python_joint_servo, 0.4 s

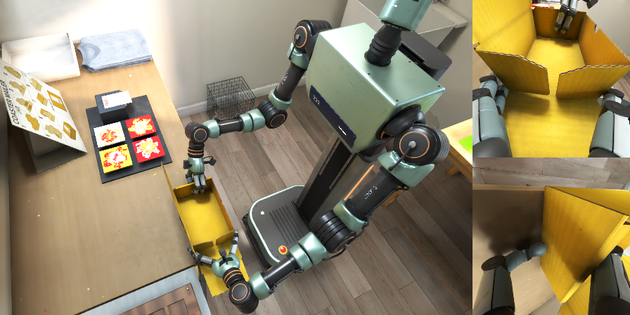R joints 12 -1 88 30 -82 -94, 547 -106 19, 27 52 -81, -15 85 50, 13, tips 0 -16 129, 12 14 130, -12 14 130. L joints 31 8 43 72 -87 -17, 558 105 21, 2 -91 -42, -100 -2 -1, 126, tips 0 86 139, 12 -80 143, -12 -76 146. Torso joints 746. Base. Camera 700 421 1028, -30 -49 -82, -90 43 7
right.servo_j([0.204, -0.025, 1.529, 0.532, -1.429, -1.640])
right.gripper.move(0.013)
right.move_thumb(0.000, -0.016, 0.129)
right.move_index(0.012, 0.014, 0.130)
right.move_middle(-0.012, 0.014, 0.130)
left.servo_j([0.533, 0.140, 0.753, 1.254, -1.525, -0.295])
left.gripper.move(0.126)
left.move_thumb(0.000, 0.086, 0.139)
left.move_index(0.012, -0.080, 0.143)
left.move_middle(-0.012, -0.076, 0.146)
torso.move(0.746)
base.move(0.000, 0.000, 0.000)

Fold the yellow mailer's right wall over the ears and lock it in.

right.servo_j([0.323, -0.088, 1.402, 0.342, -1.593, -1.526])
right.gripper.move(0.010)
right.move_thumb(0.000, -0.014, 0.128)
right.move_middle(-0.012, 0.012, 0.129)
left.servo_j([0.527, 0.138, 0.761, 1.258, -1.514, -0.301])
left.move_thumb(0.000, 0.078, 0.144)
left.move_index(0.012, -0.078, 0.144)
left.move_middle(-0.012, -0.069, 0.149)
